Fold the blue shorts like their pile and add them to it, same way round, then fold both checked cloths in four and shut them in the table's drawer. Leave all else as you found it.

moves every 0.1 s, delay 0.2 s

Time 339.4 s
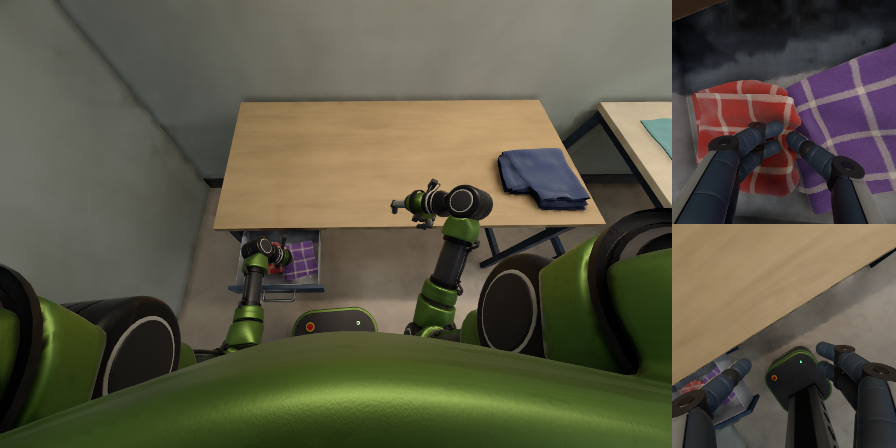C564 R556667338498598520591510460070t500456645i512542646m488543647e552652246 L443739326482595527595524481004t500511645i512490647m488490647e446652234

hold
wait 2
L500501499
L500502499
L501503500
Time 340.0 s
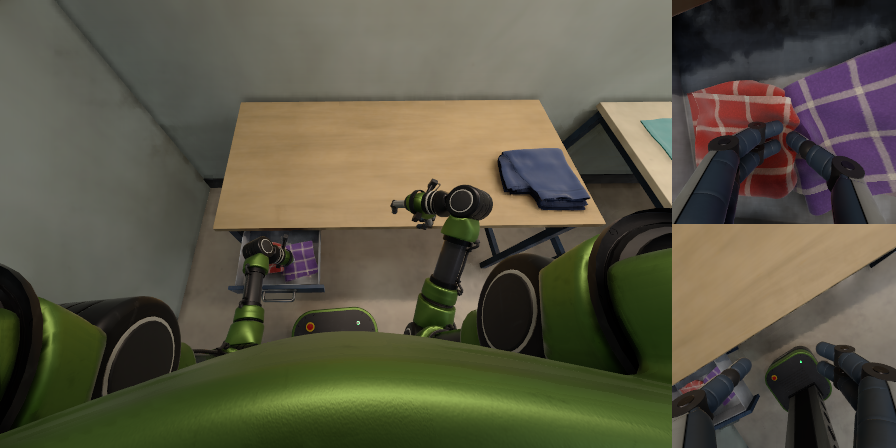C564 R556667338498598520591510460070t500456645i512542646m488543647e552652246 L443740326482595527595524481004t500511645i512490647m488490647e446652234

L501504500
L502504500
L502504499
L502504499
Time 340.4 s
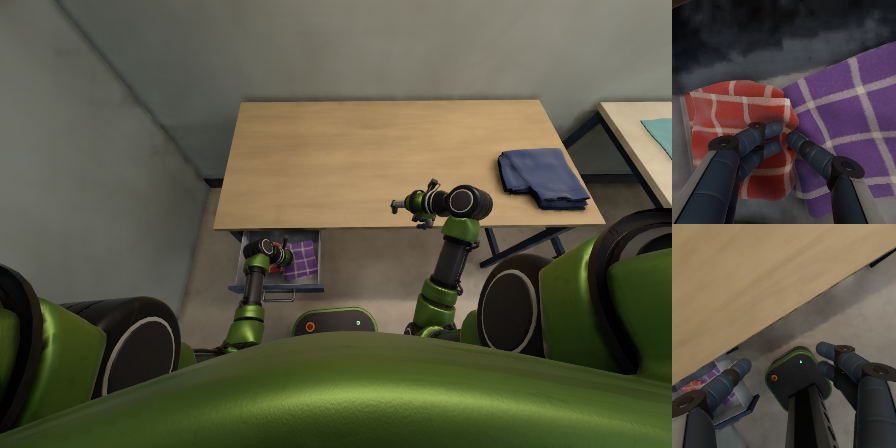C564 R556667338498598520591510460070t500456645i512542646m488543647e552652246 L444741326482595527595524481004t500511645i512490647m488490647e446652234

L501504499500499500500
Lt500501501
L500502499t500502501
L500500499
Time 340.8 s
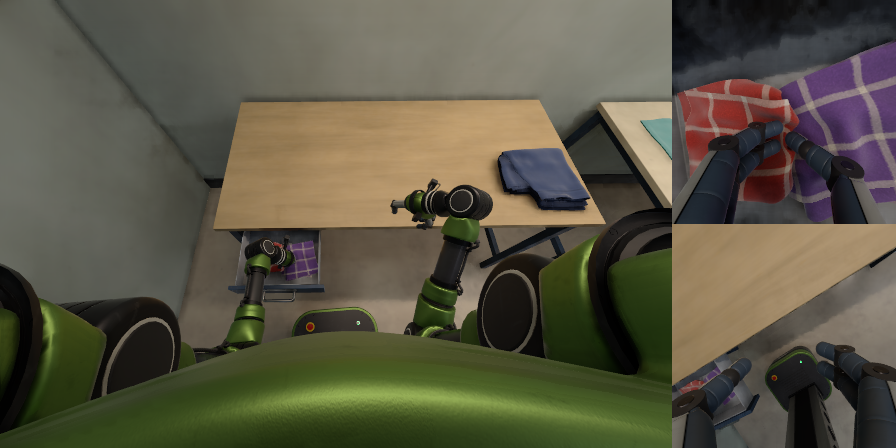C564 R556667338498598520591510460070t500456645i512542646m488543647e552652246 L444742326482595527595524482003t500510645i512490647m488490647e445652235

Lt500503501
Li500499500
Lt500503501
Lt500503501m500501500
hold
Lt500503501
L499499499t500509501i500494500m500495500
L499495499t500510501i500493500m500494500
L499490499t500510501i500495500
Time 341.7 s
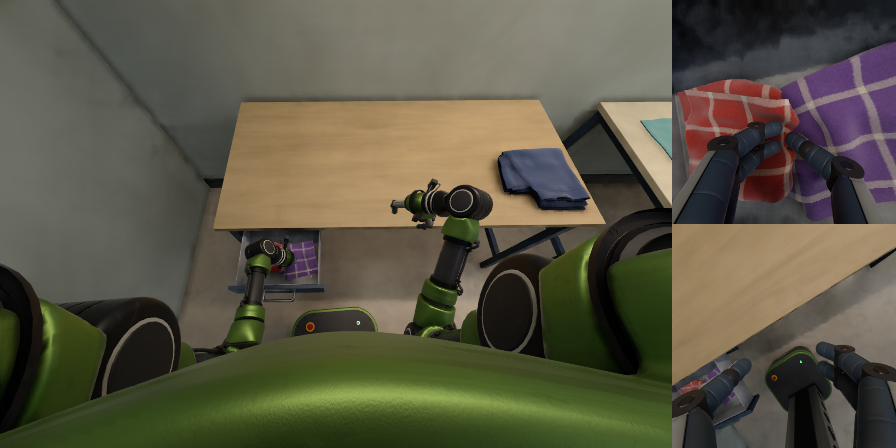C564 R556667338498598520591510460070t500456645i512542646m488543647e552652246 L444742326482595527595524482006t500512645i512489647m488489647e446652235

L499483498501501501500i500499500m500498500
L499477498
L499474497t500497499
L498473496t500495499
